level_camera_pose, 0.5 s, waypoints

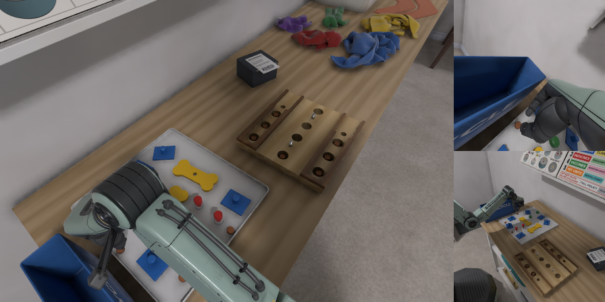R -262 511 172, 0 100 0, -96 0 28, 7, tips 20 38 149, 21 74 150, 8 53 89, -13 48 80. Base. Camera 573, -2 78 63, 100 3 0
R435628293500600500404500528007t500500500i500500500m500500500r500500500 B500500500

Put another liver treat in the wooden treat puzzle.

R435637293500600500404500528000t500505500i501495499m500499500r500500499
